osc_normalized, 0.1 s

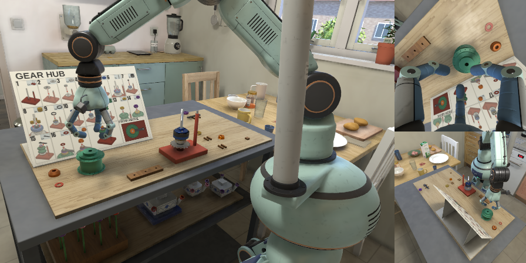R 402 395 129, 0 0 -100, 94 34 0, 42, tips 0 -29 132, 25 14 133, -25 15 133. Base. Camera -295 715 466, 62 -68 -39, -71 -70 8

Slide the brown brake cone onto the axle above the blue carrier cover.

[0.059, 0.121, -0.064, -0.001, -0.012, -0.030, 0.41, 0.000, 0.000, 0.000, 0.000, 0.000, 0.000, 0.000, 0.000, 0.000, 0.000, 0.000, 0.000]
